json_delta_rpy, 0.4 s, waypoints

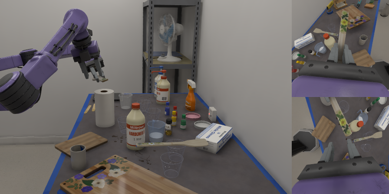R 483 -301 1168, 34 17 -93, 84 -49 22, 43. L 573 -159 1112, -1 -85 -53, -93 21 -31, 19. Camera 97 -1255 1391, 53 79 -30, 84 -55 1

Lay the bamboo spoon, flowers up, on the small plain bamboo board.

{"right": {"position": {"x": 35.3, "y": 18.0, "z": 6.2}, "rotation": {"roll": -7.5, "pitch": -1.1, "yaw": 14.9}}, "left": {"position": {"x": -0.1, "y": 0.1, "z": 0.1}, "rotation": {"roll": -0.2, "pitch": 0.0, "yaw": 0.0}, "grip": 0.00}}
